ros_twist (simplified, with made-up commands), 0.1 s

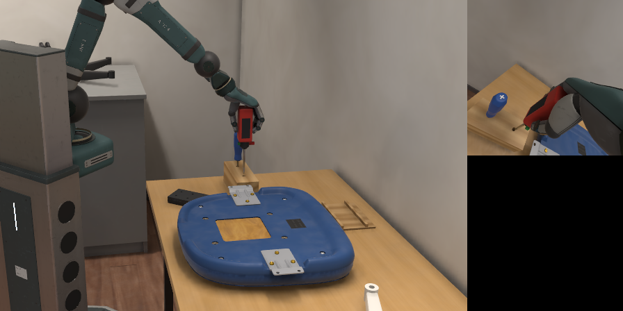R 412 -379 229, 6 1 -100, 60 -80 3, 36, tips 15 21 124, 21 71 125, 3 72 125. Base. Camera -1139 -1267 787, 81 48 -34, 52 -85 3

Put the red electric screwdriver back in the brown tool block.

twist: {linear: {x: 0.005, y: 0.003, z: -0.032}, angular: {x: 0.00, y: 0.00, z: 0.05}}
gripper: {position: 0.021}
thumb: {thumb_x: 0.000, thumb_y: 0.000, thumb_z: 0.000}
index: {index_x: 0.000, index_y: 0.000, index_z: 0.000}
middle: {middle_x: 0.000, middle_y: 0.000, middle_z: 0.000}
cmd_vel: {linear: {x: 0.000, y: 0.000}, angular: {z: 0.00}}
